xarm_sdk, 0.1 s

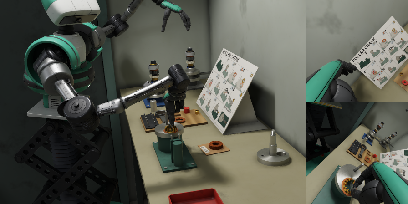R 475 -247 136, -1 3 -100, -24 97 3, 0, tips 15 39 124, 16 56 125, 7 44 63, -10 42 56, -22 42 51. L 480 294 384, 0 -1 -100, -100 1 0, 96, tips 15 12 123, 21 -106 124, 4 -106 125, -13 -107 122, -28 -104 102. Base. Camera 581 -1564 660, -12 94 -32, 99 10 -8
right.set_servo_cartesian([474.7, -247.3, 135.9, 178.3, -0.3, -165.9])
right.set_gripper_position(0)
right.move_thumb(15.1, 38.9, 124.0)
right.move_index(16.1, 56.1, 125.2)
right.move_middle(6.7, 44.5, 63.1)
right.move_ring(-9.8, 42.3, 56.4)
right.move_little(-22.1, 41.8, 51.2)
left.set_servo_cartesian([480.1, 294.3, 384.0, -179.7, -0.5, -90.6])
left.set_gripper_position(850)
left.move_thumb(15.1, 12.0, 123.1)
left.move_index(21.1, -105.7, 124.2)
left.move_middle(4.0, -106.2, 125.3)
left.move_ring(-12.5, -106.9, 121.6)
left.move_little(-28.1, -104.4, 102.2)
base.move(0.0, 0.0, 0.0)

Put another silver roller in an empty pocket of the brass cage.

right.set_servo_cartesian([474.7, -249.5, 135.6, 178.3, -0.3, -166.0])
right.move_thumb(15.7, 46.7, 121.7)
right.move_index(17.0, 48.8, 123.1)
right.move_middle(6.7, 44.4, 62.9)
right.move_ring(-9.9, 42.0, 56.5)
right.move_little(-21.7, 41.9, 51.2)
left.set_servo_cartesian([480.1, 294.4, 384.0, -179.7, -0.5, -90.6])
